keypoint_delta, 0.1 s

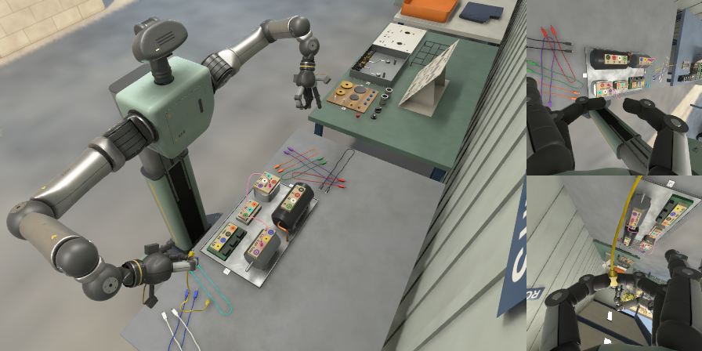R -220 806 423, 62 58 53, -78 44 44, 6, tips 0 -14 128, 23 79 145, 0 10 131, -23 88 141. L 130 833 1073, -9 83 -56, -53 -51 -68, 22, tips 0 21 129, 23 -103 129, 0 -19 130, -23 -100 132. Base. Camera 1247, -3 75 66, 100 4 0

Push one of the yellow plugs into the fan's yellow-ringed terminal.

R493456502509486498521479498t500512492i500499500m500480486r500501499 L500500500498498497502503503t500500500i500501500m500500500r500496496 B500500500
